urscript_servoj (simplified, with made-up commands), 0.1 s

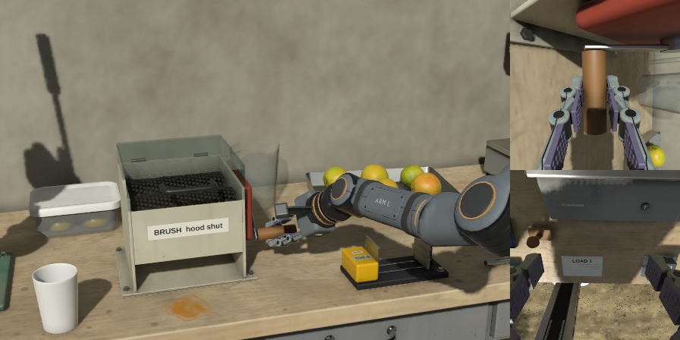R joints 56 0 60 0 -116 0, 640 -216 241, 0 0 -100, 0 -100 0, 106. L joints 7 38 71 8 -30 109, 597 577 68, 72 41 -56, 62 0 79, 23. Torso joints 877. Camera -663 943 645, 92 -24 -32, -25 -97 -1
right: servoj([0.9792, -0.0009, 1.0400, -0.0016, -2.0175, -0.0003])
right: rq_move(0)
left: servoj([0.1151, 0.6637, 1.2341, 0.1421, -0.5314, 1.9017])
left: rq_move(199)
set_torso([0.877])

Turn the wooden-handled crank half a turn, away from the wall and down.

right: servoj([0.9818, -0.0015, 1.0340, -0.0019, -2.0156, 0.0002])
left: servoj([0.2806, 0.5613, 0.9841, 0.0916, -0.3670, 1.8369])
left: rq_move(213)
